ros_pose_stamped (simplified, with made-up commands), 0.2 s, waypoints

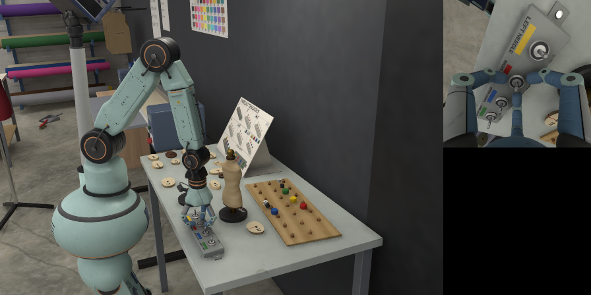R 265 -181 28, -1 0 -100, 100 -1 -1, 35, tips 0 -26 132, 22 13 133, -22 13 133. Base. Camera -75 -1384 782, 32 88 -35, 93 -35 -5
pose: {position: {x: 0.2653, y: -0.1814, z: 0.0278}, orientation: {x: -0.709, y: -0.705, z: 0.002, w: 0.002}}
gripper: {position: 0.0355}
thumb: {thumb_x: 0.0000, thumb_y: -0.0259, thumb_z: 0.1324}
index: {index_x: 0.0222, index_y: 0.0129, index_z: 0.1326}
middle: {middle_x: -0.0222, middle_y: 0.0128, middle_z: 0.1326}
base: {forward: 0.0000, left: 0.0000, turn_left: 0.000}

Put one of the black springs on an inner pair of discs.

pose: {position: {x: 0.2653, y: -0.1814, z: 0.0292}, orientation: {x: -0.709, y: -0.705, z: 0.002, w: 0.002}}
gripper: {position: 0.0356}
thumb: {thumb_x: 0.0000, thumb_y: -0.0260, thumb_z: 0.1329}
index: {index_x: 0.0225, index_y: 0.0132, index_z: 0.1329}
middle: {middle_x: -0.0225, middle_y: 0.0131, middle_z: 0.1329}
base: {forward: 0.0001, left: 0.0000, turn_left: 0.000}
